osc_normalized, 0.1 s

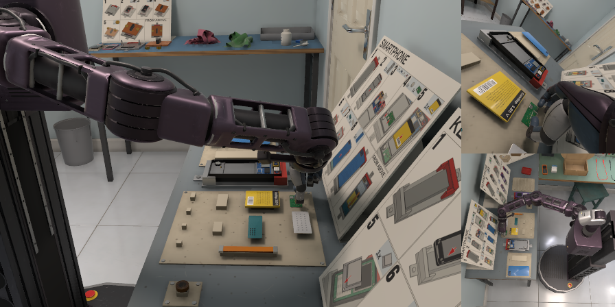R 572 -109 814, 0 2 -100, -5 100 2, 11, tips 15 23 90, 15 56 92, 5 37 62, -8 34 56, -18 33 50. Base. Camera 547 -836 1234, -13 90 -41, 99 12 -4

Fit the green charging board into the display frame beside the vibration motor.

[0.000, 0.001, -0.022, 0.000, 0.000, 0.000, 0.73, 0.000, 0.000, 0.000, 0.000, 0.000, 0.000, 0.000, 0.000, 0.000, 0.000, 0.000, 0.000, 0.000, 0.000, 0.000, 0.000, 0.000, 0.000]
